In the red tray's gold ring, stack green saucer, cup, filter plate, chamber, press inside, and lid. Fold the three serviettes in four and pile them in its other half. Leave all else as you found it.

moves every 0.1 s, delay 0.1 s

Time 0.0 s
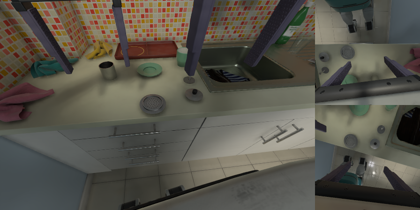C549 R531532304500600500597500523128e600483280 L462539318500600500403500476128e411486265 E486549

hold
E510496
E535485
E568470
E598457
E614450
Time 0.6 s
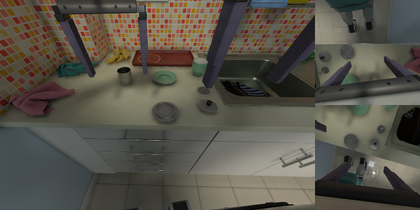C544 R543533296500600500600500505128e607485261 L478541322500600500400500494128e418487279 E496544

E611452
E590461
E556476
hold
hold
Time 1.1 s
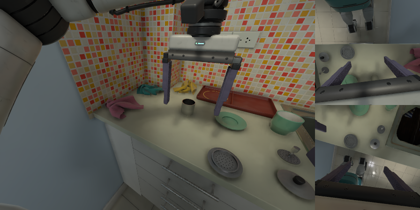C532 R569537265500600500590500457128e607489204 L523545319500600500409500542128e450491309 E525532

hold
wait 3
E498499
E484495
E456488
E423478
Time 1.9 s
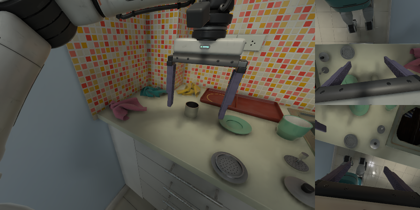C531 R569538265500600500590500457128e607489204 L523545319500600500409500542128e450492309 E525531

E392469
E371463
E361460
E365462
E383467
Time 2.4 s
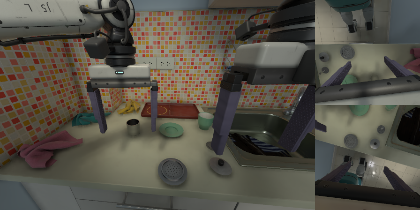C522 R539541297500600500599500512128e604492265 L471549318500600500401500487128e415495270 E492522

E412475
E447485
hold
hold
hold
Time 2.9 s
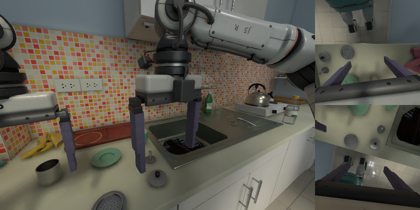C514 R505544307500600500584500555128e577495308 L435551297500600500417500445128e405498229 E466514

hold
hold
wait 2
R500496500e500496500 L500496500e500496500
R500489500e500489500 L500489500e500489500
R500483500e500482500 L500482500e500482500
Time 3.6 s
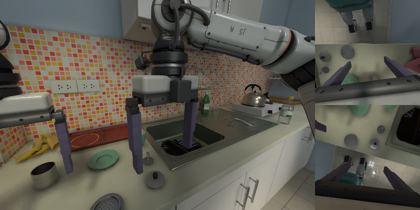C514 R504543307500600500583500556128e576496309 L434551296500600500417500444128e405498228 E466514

R500478500e500479500 L500477500e501479500
R500474500e499478499 L500475500e501478500
R500475500e499479499 L500476500e501479500
R500479500e500480500 L500479500e500480500
R500481500e500480500 L500481500e500480500
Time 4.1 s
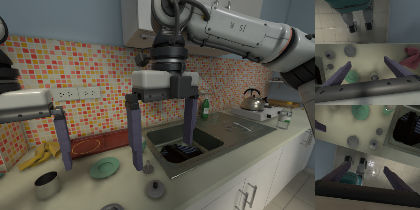C514 R504542307500600500583500556128e576496309 L434549296500600500417500444128e406498228 E466514

R500480500e500480500 L500481500e500480500
R500481500e500481500 L500481500e499480500
R500481500e500480500 L500480500e500480500
R500481500e500480500 L500480500e500480500
R500482500e500481501 L500482500e499481500
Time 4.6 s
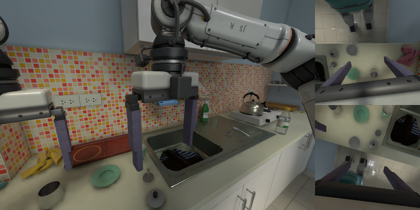C514 R504542307500600500583500556128e576496309 L434550296500600500417500444128e406498228 E466514

R500486500e501482501 L500487500e498482500
Re501489501 L500494500e498489499
R500499500
hold
hold
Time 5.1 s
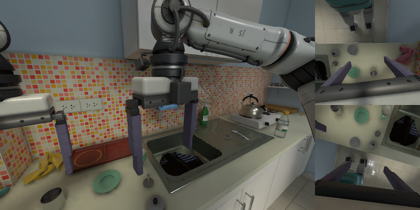C514 R504544307500600500583500556128e577495309 L434552296500600500417500444128e405498228 E466514

hold
E501501
E511514
E530541
E553573
E569596
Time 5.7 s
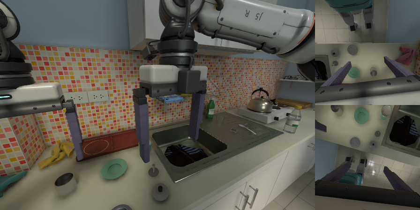C520 R509542307500600500587500550128e582493303 L439549301500600500413500450128e405496235 E470520

E572600
E560583
E537551
hold
hold
